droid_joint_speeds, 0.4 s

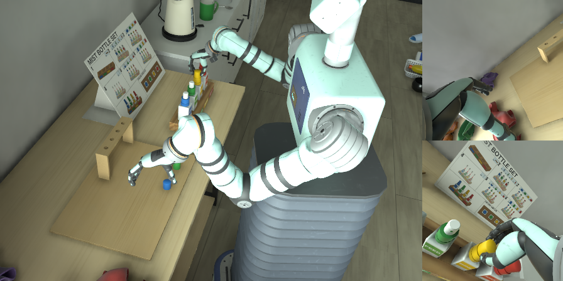R joints -9 33 29 117 57 -98 49, 338 -518 955, 0 0 -100, 86 -50 0, 21, tips 13 21 104, 20 55 105, 4 54 105. L joints 38 -10 16 125 61 -164 62, 454 214 1103, 0 0 -100, -100 0 0, 81, tips 13 10 103, 18 -89 104, 3 -89 105. Torso joints 346. Base. Camera 390 990 1926, -7 -75 -66, -100 2 7

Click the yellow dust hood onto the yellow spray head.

[0.09, 0.07, 0.01, 0.21, 0.24, -0.38, 0.25, 0.60, 0.000, -0.021, 0.001, 0.001, 0.021, 0.000, 0.000, 0.021, 0.001, 0.01, -0.01, 0.01, 0.00, 0.00, -0.01, 0.00, 0.00, 0.000, 0.000, 0.000, 0.000, 0.000, 0.000, 0.000, 0.000, 0.000, -0.001, 0.000, 0.000, 0.000]
